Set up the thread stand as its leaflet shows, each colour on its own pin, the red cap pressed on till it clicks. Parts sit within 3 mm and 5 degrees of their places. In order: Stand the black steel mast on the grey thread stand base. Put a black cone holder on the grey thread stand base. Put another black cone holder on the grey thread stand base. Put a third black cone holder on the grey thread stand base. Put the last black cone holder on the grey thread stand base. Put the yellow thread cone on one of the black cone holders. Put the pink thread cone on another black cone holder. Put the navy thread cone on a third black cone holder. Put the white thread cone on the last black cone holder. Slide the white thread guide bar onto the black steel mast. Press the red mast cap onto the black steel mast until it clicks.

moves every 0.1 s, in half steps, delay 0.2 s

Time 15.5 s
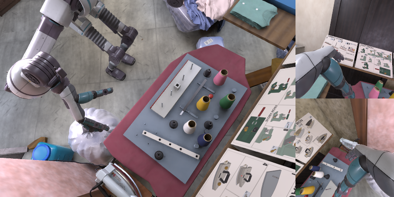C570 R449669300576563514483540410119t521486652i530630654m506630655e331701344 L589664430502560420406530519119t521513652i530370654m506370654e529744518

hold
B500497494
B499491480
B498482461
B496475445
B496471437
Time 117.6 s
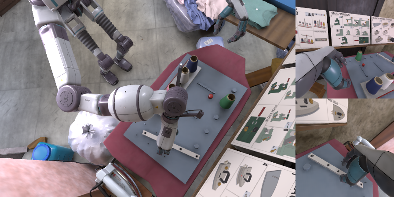C570 R506718276500600500459500409031t521532653i534584654m509584654e407689318 L576688394463581454422500563054t521479653i534405654m509405655e551689539

L504502504
hold
hold
hold
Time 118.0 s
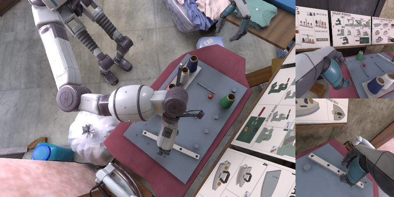C570 R507718276500600500459500409031t521532653i534584654m509584654e407689318 L577688395463581454422500563054t521479653i534405654m509405655e551689540

R498516500
R498530502
R498540502
R500536500
R500528500
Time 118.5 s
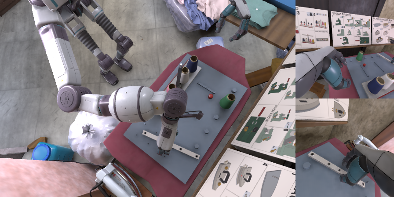C570 R506723276500600500459500409031t521532653i534584654m509584654e406692319 L577688395463581454422500563054t521479653i534405654m509405655e551689540

R500518500
hold
hold
hold
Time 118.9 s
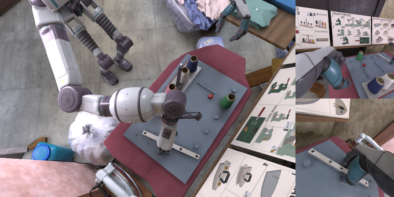C570 R506726276500600500459500409031t521533653i534584654m509584654e406694319 L577687395463581454422500563054t521479653i534405654m509405655e551689540

Rt500501500m500499500
Rt500505500i500496500m500496500
hold
Rm500495500
Rt500506500i500496500m500495500
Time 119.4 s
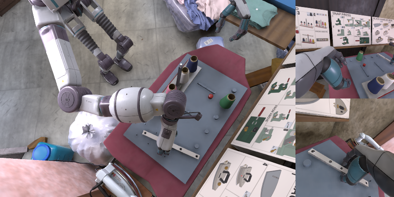C570 R506726276501600500459501409027t521534653i534581654m509581654e406694319 L577688395463581454422500563054t521479653i534405654m509405655e551689540

Ri500496500m500495500
Rt500507499i500496500m500501500
Rt500508499i500496500
Rt500509499i500496500
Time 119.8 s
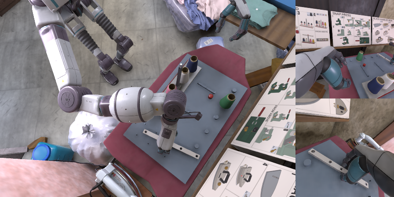C570 R506726277501600501459501409021t521535654i534577654m509576654e406694319 L577688395463581454422500563054t521479653i534405654m509405655e551689540

Ri500501500
Rt500509499
Rt501510497i500497499m500498499
Rt502518495i499492498m499493498
Rt503526491i498488497m499490496
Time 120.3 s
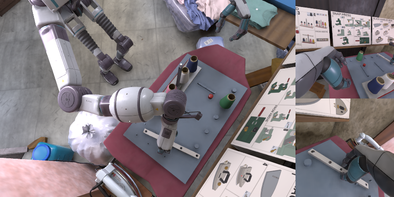C570 R507726277501600501459501409020t521537655i534576654m509579654e406694319 L577688395463581454422500563054t521479653i534405654m509405655e551689540

R496508496t503527491i498488496m499491496
R496492496m500493497
R498472500i498488496e501480494
R503446514500490502500t503524492
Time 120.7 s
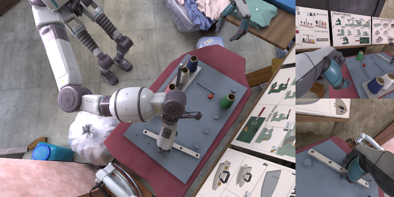C570 R506726276500600500459501409014t521540653i534575654m509575653e406693319 L577688395463581454422500563054t521479653i534405654m509405655e551690540

R507428537500480500500
R509426555500470500500
R512428565500464500500e481460486
R512432567500460500500e470428477
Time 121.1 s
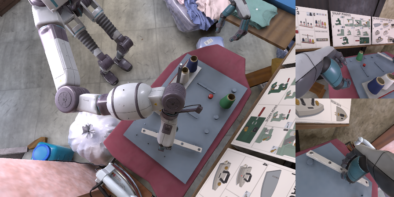C570 R507713282500600500470500405014t520541653i534575655m509576653e405688317 L577688395463581454422500563054t521479653i534405654m509405655e551690540

R512432565500460500500e468406475
R510436567502460500500e471416481
R512436567502460500500e483444490
R512436565502460500500e488464495
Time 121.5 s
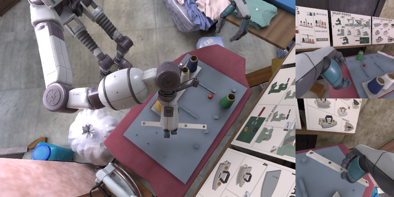C570 R510700296500600499497499400014t520541653i534575655m509576653e399673313 L577688395463581454422500563054t521479653i534405654m509405655e551690540

R512438565502460500500e490472495
R512436565504460500500
R510436565502460500500
R512434565502458500500
